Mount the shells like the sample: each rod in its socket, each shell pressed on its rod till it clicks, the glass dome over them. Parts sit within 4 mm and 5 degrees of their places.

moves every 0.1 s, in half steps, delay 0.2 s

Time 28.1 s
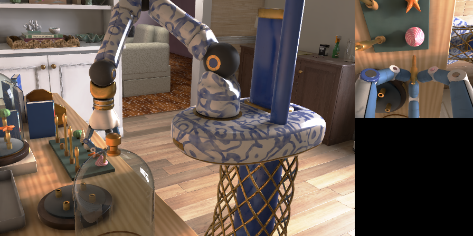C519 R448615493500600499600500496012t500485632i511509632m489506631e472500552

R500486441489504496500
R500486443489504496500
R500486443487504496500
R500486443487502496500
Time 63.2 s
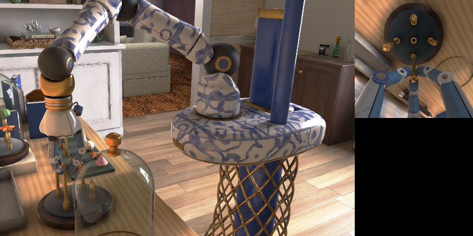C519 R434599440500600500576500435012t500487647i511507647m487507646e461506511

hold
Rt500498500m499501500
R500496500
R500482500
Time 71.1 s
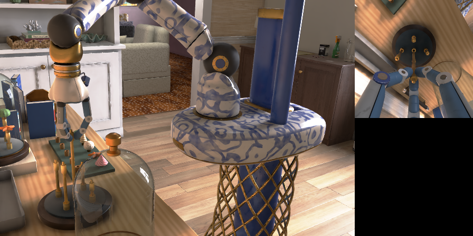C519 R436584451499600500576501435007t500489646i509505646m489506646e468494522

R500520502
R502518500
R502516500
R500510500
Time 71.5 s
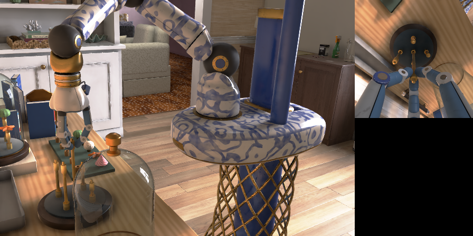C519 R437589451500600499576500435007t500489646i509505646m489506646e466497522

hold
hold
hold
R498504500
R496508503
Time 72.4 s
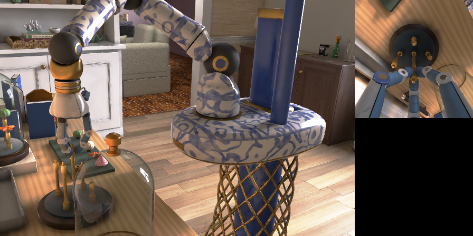C519 R436593452500600499576500435007t500489646i509505646m489506646e465499522

Rt500499500i501501500m499501500
Rt500498500i501501500m498501500
Rt500498500i502501500m498501500
Rt500495500i505503500m496502500
Rt500495500m496502500
Rm498501500
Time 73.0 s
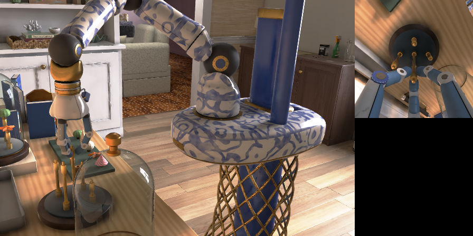C519 R436594452500600499576500435012t500486646i511507647m486508646e464499522

Ri502501500
R500496500
R500482500
R499466504
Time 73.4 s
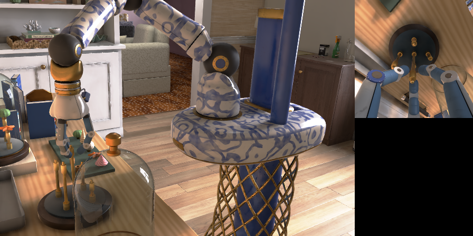C519 R436594452500600499576500435021t500481646i516509647m483510646e464499522

R495458519500504500500
R491462538500508500500t500497500i503502500m498502500
R490478567500514500500t500491500i508505500m493504500e528470544
R490496591500518500500t500489500i509505500m491505500
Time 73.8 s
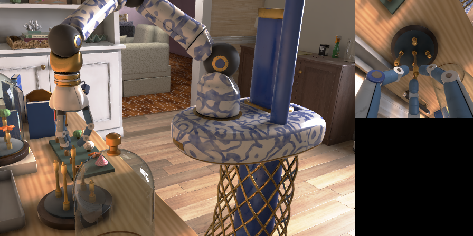C519 R435587454500600499575500434022t500481646i516509647m483509646e466496524

R493516601502520500500
R496532602502520500500i504502500
R499540600500520500500
R501544597500522500500
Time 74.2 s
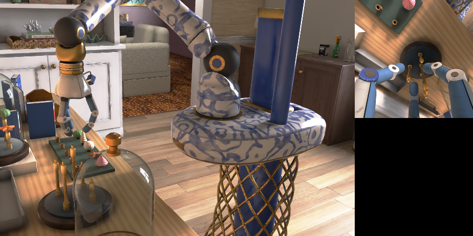C519 R433586472499600499566500425040t500471646i524514647m476514646e473491536

R501548597502522500500
R503550595502520500500
R503552595500520500500e517506540
R504552593500520500500
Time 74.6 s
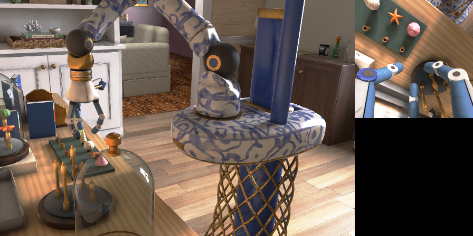C519 R433596493499600500553500415043t500470646i526515647m474515646e477491548

R503552587502518500500
R504550581502518500500
R502542559500514500500
R500532536500508500500
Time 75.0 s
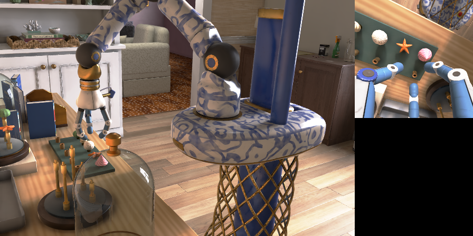C519 R434608514500600500540500408043t500470646i526515647m474515646e480493557

R499518516
hold
hold
hold
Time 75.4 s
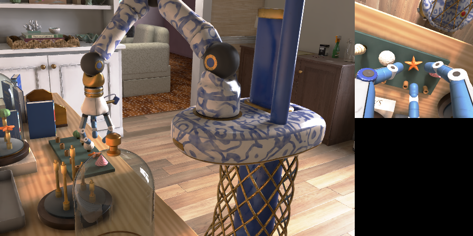C519 R434615523500600500534500406043t500470646i526515647m474515646e480497562

hold
hold
hold
R500514500
R500532500500502500500e485522505
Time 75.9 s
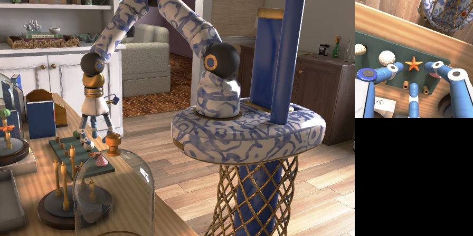C519 R434615523500600500534500406043t500470646i526515647m474515646e480497562

R500544500e480538516
R502548500e481548522
R502542500e485546521
R500532500e488532512
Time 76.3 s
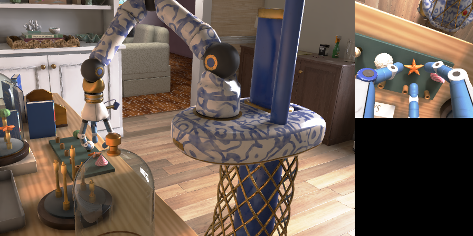C519 R434621523500600500533500406043t500470646i526515647m474515646e477502563

R498516500e492514503
R500504500
hold
Rt500502500i497499500m502499500
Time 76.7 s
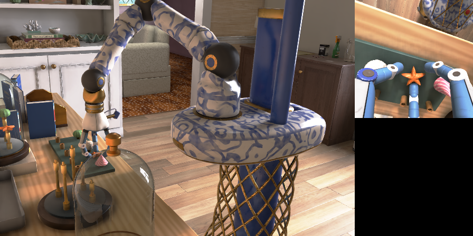C519 R434628523500600500533500406043t500470646i526515647m474515646e475509566

Rt500504500i495497500m504498500
R500500500t500504500
Rt500504500i496497500m504498500
Rt500504500i495497500m504498500
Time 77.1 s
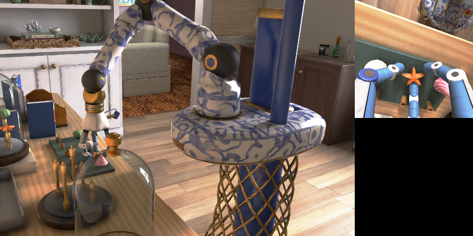C519 R434628523500600500533500406038t500473646i523513647m476514646e475509566

Rt500504500
Rt500504500i495497500m499500500
Rt500504500i495497500
Rt500504500i495497500
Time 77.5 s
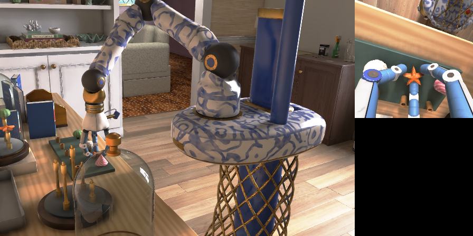C519 R434628523500600500533500406029t500477646i518510647m479512647e475509566

Rt500504500i495497500
Rt500504500i495497499
Rt500504500i495497499
Rt500504500i499500499
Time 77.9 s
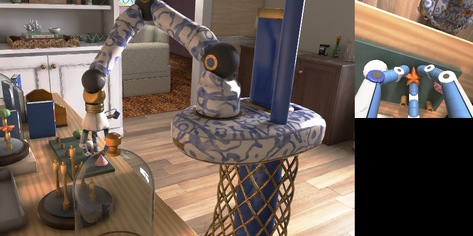C519 R434628523500600500533500406023t500482646i513507647m477512646e475509566

Rt500504500i500501500
Rt500504500
Rt500504500
Rt500505500
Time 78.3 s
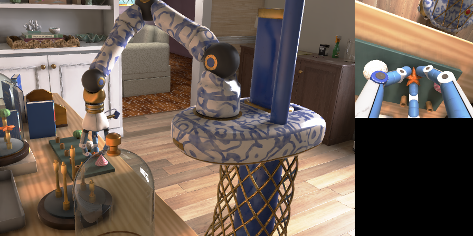C519 R434628523500600500533500406019t500487646i512506647m477513647e475509566

Rt500502499i496498498m504498499
Rt500506496i490495495m510494496
Rt500510493i485492491m516491493
R500498498t500511494
R500484498m515491493
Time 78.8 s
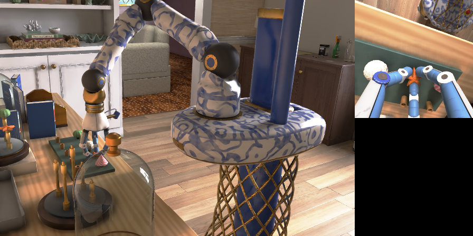C519 R434628523500600500533500406016t500488646i510506646m478513646e475509566

R501468494
R508458476500498502500
R516454454500498500500t500507497i492496496m510494496
R523450433
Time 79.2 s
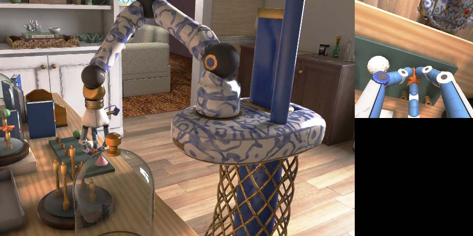C519 R434624522499600500533500406015t500489646i509505646m479512646e476507566

R526450418500498500500i491496495m510493495
R529452412t500508496
R531456409500498498500t500509495i489495494m512492494
R533460409t500510495i488494493m514491494
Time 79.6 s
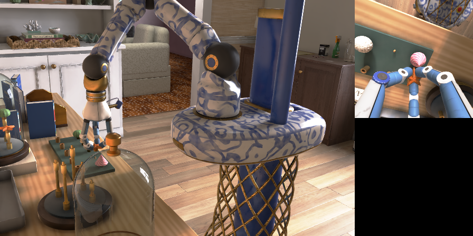C519 R440613506499600500534501406015t500489646i510505646m478512646e477499559

R531460409500498498500t500510494m514491493e492476445
R530462407498498500500t500508495i490494494m512492494
R528466404498498500500t500510495i488494493m514491493
R517472402500498498500t500507497i492496496m510493496
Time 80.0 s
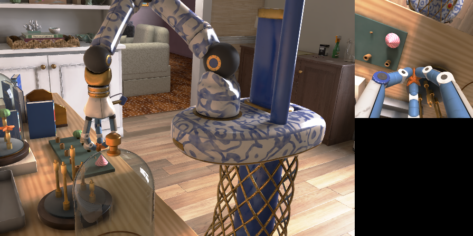C519 R446604486499600500536501407015t500489646i509505646m478512646e475493547

R505476400
R497482401498498500500
R496488409
R496496432498498500500i491496495m511493495
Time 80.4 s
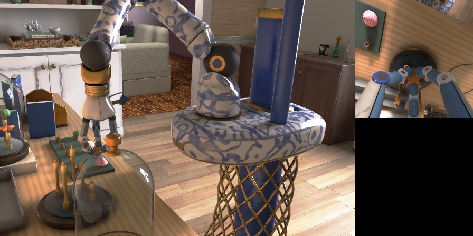C519 R450598464500600500537500407015t500489646i509505646m478512646e470493533

R498504456i492496496m510493496
R498504478
hold
R500500500
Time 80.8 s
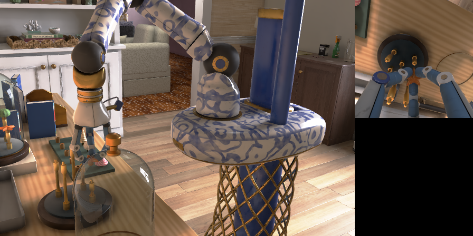C519 R449597451500600500538500407015t500489646i509505646m478512646e466497522

Rm510493495
R500502500
R500514502500498500500
R502526502500496500500
R500534502500496500500
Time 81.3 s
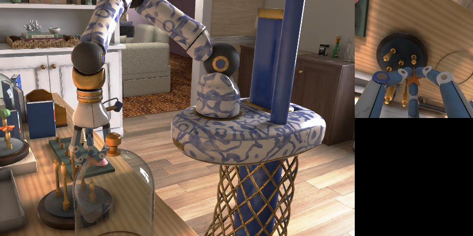C519 R449598450499600499538500407015t500489646i509505646m478512646e466497521

R500538502500496500500
R502532500
R500522500500498500500
R500518500
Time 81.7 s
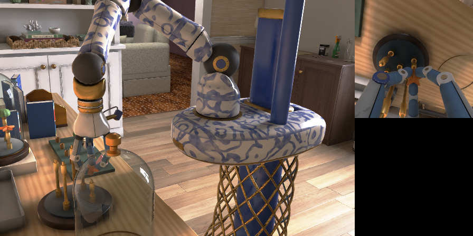C519 R449605451500600499541500409015t500489646i509505646m478512646e463501520

R500516500
hold
R500502500
hold
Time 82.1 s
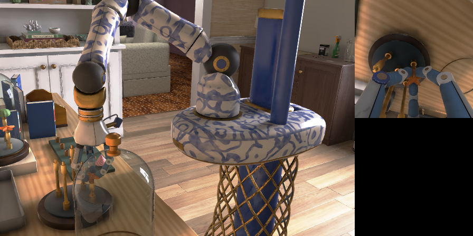C519 R449610450500600500541500409015t500489646i509505646m478512646e462504519

hold
Rt499505497i494497497m508495497
Rt500502499i498499499m503498499
Rt500499500i501500500m499500500
Rt500499500i501501500m499501500
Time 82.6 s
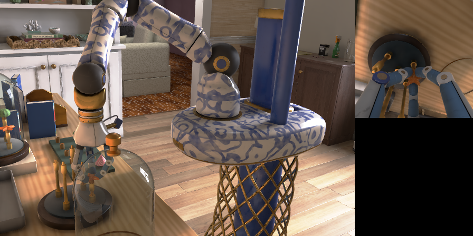C519 R449610450500600499541500409015t500489646i509505646m478512646e462504519

Rt500498500i502501500m498501500
Rt500498500i502502500m498501500
Rt500492500i507504500m495503500
Rt500487500i511507500m492505500
Rm495504500
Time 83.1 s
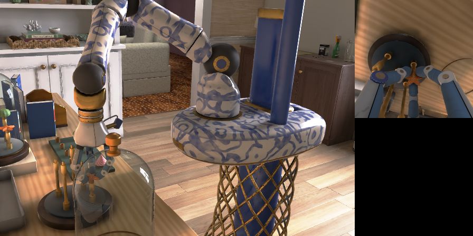C519 R449610450500600499541500409021t500486646i512507646m475513646e462504519

Ri507504501m498502500
R500498500m502500500
R500488500m503498500
R500480498t500502500i498499500m502499500
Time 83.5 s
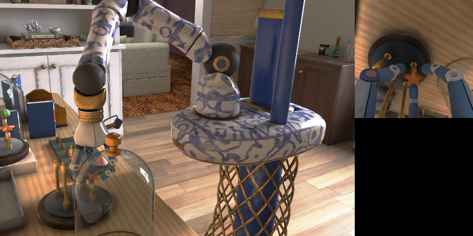C519 R449610450500600499541500409042t500473646i522513646m470517646e462504519

R495478495t500508500i493496500m506497500
R490482492t500511500i489494500m510495500
R493488493t500511500m510494500
Rt500504500i495497500m510494500
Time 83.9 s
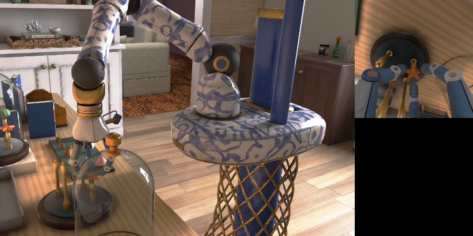C519 R448606450500600499541500409034t500478646i519511647m474515646e462502519

Rt500502500m507495500
Rt500506497i491494495m508496496
Rt500502500i498498500m502499500
Rt500503501i496498501m503498501
